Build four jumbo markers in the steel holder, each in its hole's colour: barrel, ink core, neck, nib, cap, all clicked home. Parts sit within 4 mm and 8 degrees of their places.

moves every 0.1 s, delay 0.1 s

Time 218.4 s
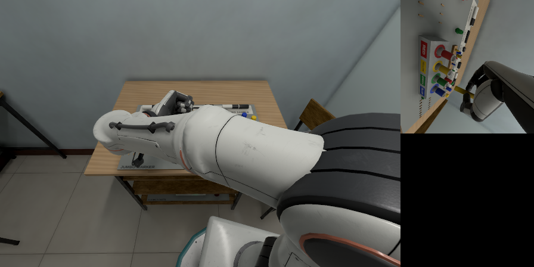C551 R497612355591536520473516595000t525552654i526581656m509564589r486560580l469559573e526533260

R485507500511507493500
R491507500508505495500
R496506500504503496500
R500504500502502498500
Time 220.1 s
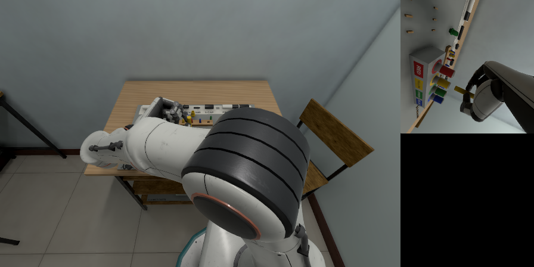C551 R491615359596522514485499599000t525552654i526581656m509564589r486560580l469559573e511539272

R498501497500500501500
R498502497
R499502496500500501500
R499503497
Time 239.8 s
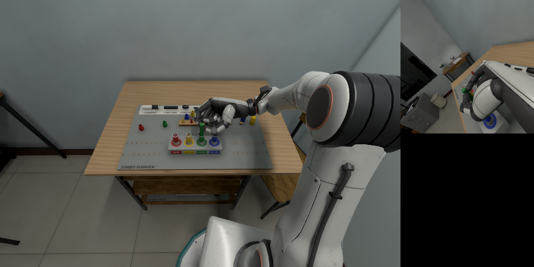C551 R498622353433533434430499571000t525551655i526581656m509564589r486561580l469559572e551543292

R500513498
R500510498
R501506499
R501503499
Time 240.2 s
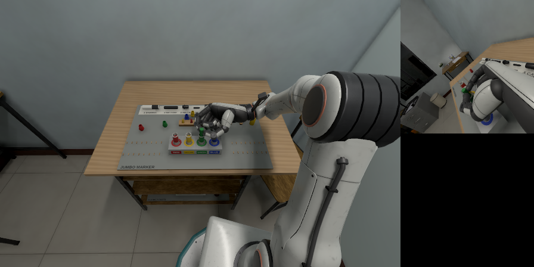C551 R501626354433533434430499571000t525551655i526581656m509564589r486561580l469559572e556543297

hold
R500499499
hold
hold
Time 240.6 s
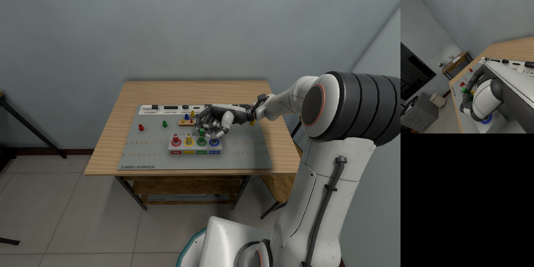C551 R502627355433533434430499571000t525551655i526581656m509564589r486561580l469559572e556543298

hold
Rt500503499i501497499
R500499499500499500500t500500499i500499500
Rt500499500i500501500
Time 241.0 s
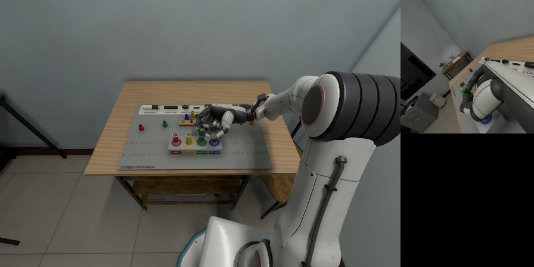C551 R501627355433533434430499571000t525551655i526581656m509564589r486561580l469559572e556543298

Rt500498500i499502500
Rt500498500i499503500
Rt500498500i500502500
Ri500502500m500499505r500499502l500499502
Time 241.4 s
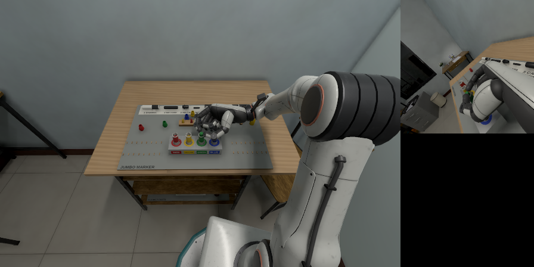C551 R501627355433533433429499570003t525549655i525583657m509564589r486561580l469559572e556543298

R501496499m500498510r500495505l500499505
R501492499m500497511r500497508l500498504
R501488499500501500500t499500500m499499510r500499505l501498507
R501484499m500500503r500500504l501499505
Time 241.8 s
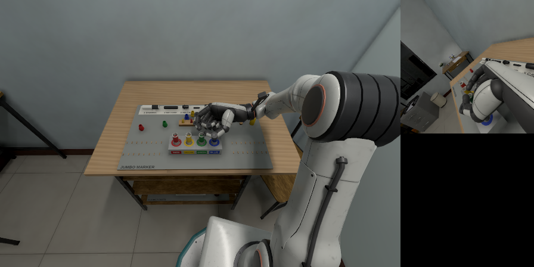C551 R501625355433533433429499571004t525548655i525585657m509561599r486557586l469557577e556543297

R501485498m500500503r500500503
R500489499m500501503r500500503l500500502
R500494499r500500503l500500502
Rr500500503l500500502
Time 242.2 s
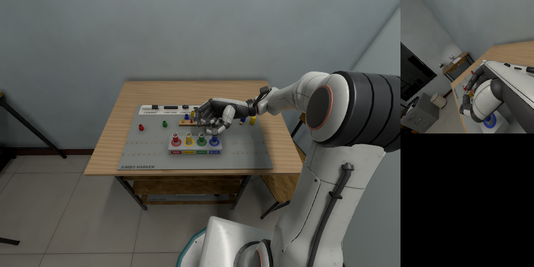C551 R498622353433533434430500571004t524548655i525586657m509561603r486557590l469556582e551542292

Rm500500501r500500503l501500502
Rl501499501
Rl501499501
Rt500498502i499503503
Rt500487512i497517515
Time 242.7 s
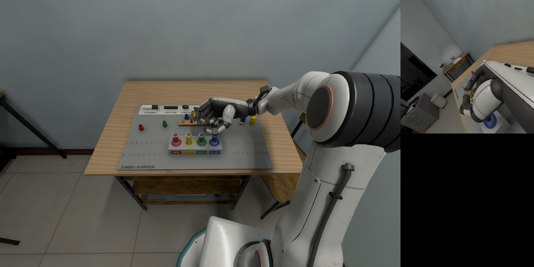C551 R502619355433533434430499571005t524548655i525586657m509562605r486557593l470555584e555541294

Rt500470522i496540522
Rt500453520i496553515
Rt498451508i500538504
Rt497467499
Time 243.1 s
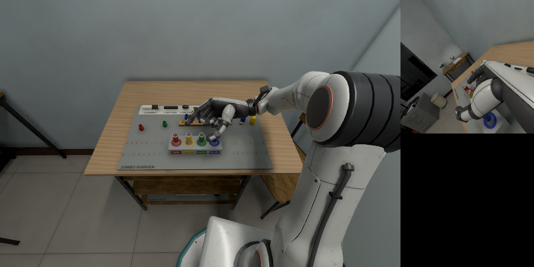C551 R502619355433533434430499571069t524508678i520635679m509562605r486557593l470555585e555541294

Ri501508498
Rt499495499
hold
Ri500501500
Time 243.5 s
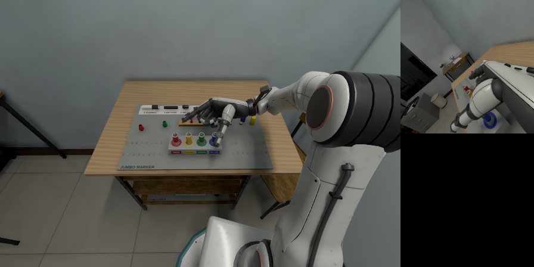C551 R502619355433533434430499571099t521485675i522648676m509562605r486557593l470555585e555541294

hold
R500498499t500507502i500497501
R500492501502500499500t500512502i500492502
R500487504504499497500t500514501i500488501
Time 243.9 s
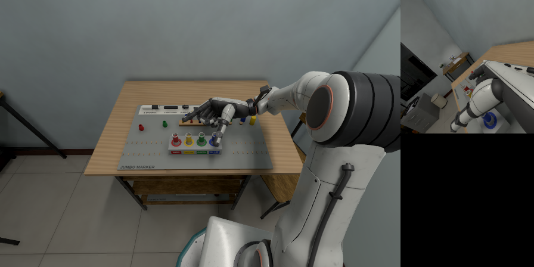C551 R501619355433533434430500571097t522486676i522647677m509562605r486557593l470555585e555541294

R499486510507499495500i500490500
R497489517510499493500i500493499
R496492524513498491500i500493499
R495496528515498489500t499487498i499489500
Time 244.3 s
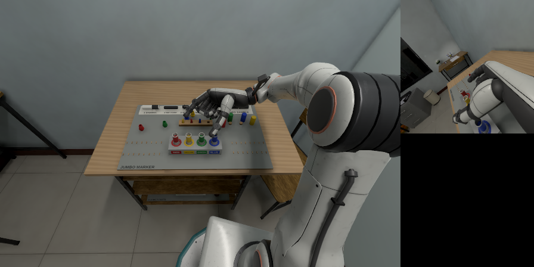C551 R497616359438547437428497569074t522501678i522632678m509562605r486557593l470555585e550541289

R495499529515499489500i500489500
R495501527516499489500i500488500
R495503527516499489500i500489500
R494504526516499489500i500489500
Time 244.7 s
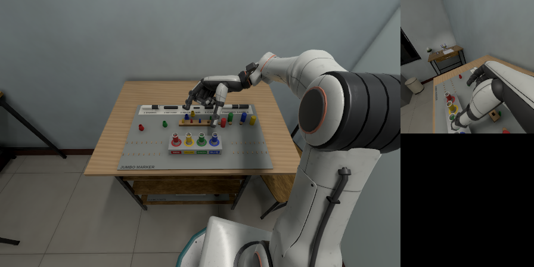C551 R499616374449569448425494566080t521488676i522617678m509562605r486557593l470555585e551540292

R495506525516499489500i500488500
R495507525516498489500i500488500
R494509524516498489500i500487500
R494511523516499489500i500487500
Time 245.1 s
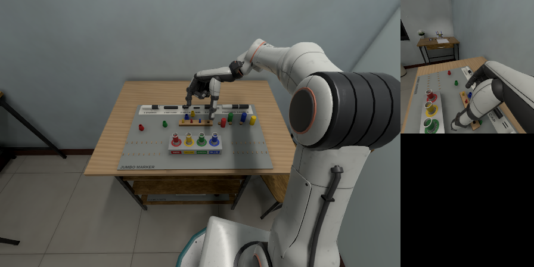C551 R497620387463586464422492562072t521488676i522602678m509562605r486557593l470555585e548540293

R494512522517499489500i500487500
R495514521517499489500t500506501i500496499
R495517519516498489500t501518502i502489496m500500497r500500497l500501497
R495518516515498490500t500505500i500496500m499500500r500500501l501500500
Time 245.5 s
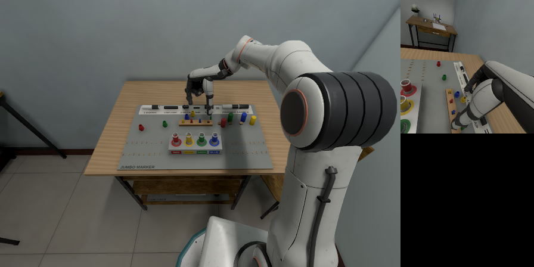C551 R495626398479597485419492558063t521492677i522590678m509562605r486557593l470555585e545540293

R496518511514499491500t500504499i499499501r500500501l500500501
R498515505511499493500t500504499i499502502m500500502
R499512501508499495500t500509499
R500508500t500511500i500499500
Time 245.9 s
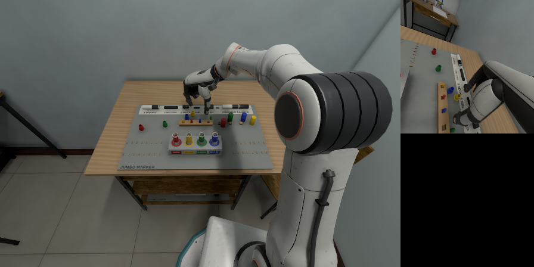C551 R494634404491600501417492555051t521502677i522587678m509562605r486557594l470556585e542540292

R500503499503500499500t500511500
R501501498t500514500
R501500498t500514500
Rt500515500
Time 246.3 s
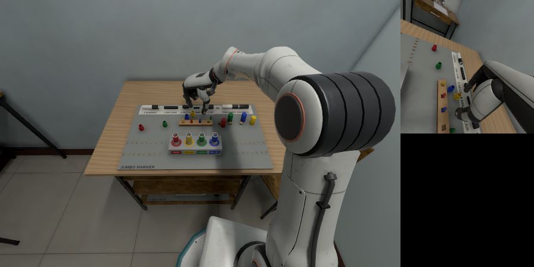C551 R494636404493600505417492554035t521517677i522586678m509562606r486557594l470556585e542539291

Rt500515500
Rt500514500
Rt500514500
Rt500513500
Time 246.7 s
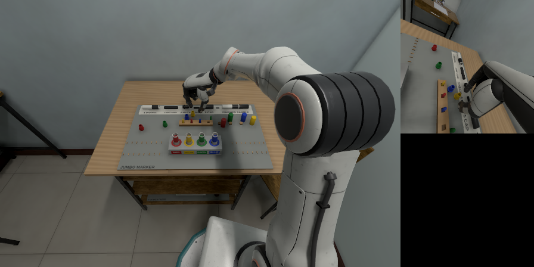C551 R494636404493600505417492554018t522535677i522586678m509562606r486557594l470556585e542539291

Rt500508498i501491498m500500498r500500499l501500499
Rt504504500i502493498m499494499r500495498l503496499
Rt508499500i502506500m499494499
Ri502506500m499494499r500495498
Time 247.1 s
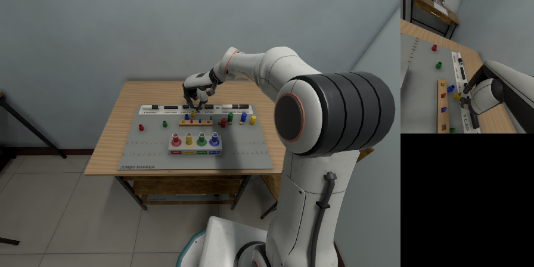C551 R494636404493600505417492554003t522545676i523580677m509561605r486556593l471555584e542539291

Ri502508501m500494498r500496500l502498501
Ri503504501m500495498r500496501l502498502
Ri503503501
Ri503502501r500497502l502499503
